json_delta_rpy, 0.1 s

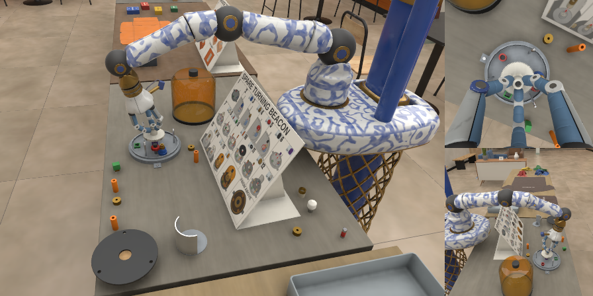R 628 -72 93, -29 -11 -95, 4 99 -13, 15, tips 0 -17 146, 14 6 146, -12 7 146. Base. Camera 635 894 722, -20 -77 -60, -97 23 4

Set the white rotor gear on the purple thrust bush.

{"arm": {"position": {"x": 0.1, "y": 0.0, "z": -1.9}, "grip": 0.00, "index": {"index_x": -1.2, "index_y": -1.1, "index_z": -0.8}, "middle": {"middle_x": -1.0, "middle_y": 0.4, "middle_z": 0.1}}}
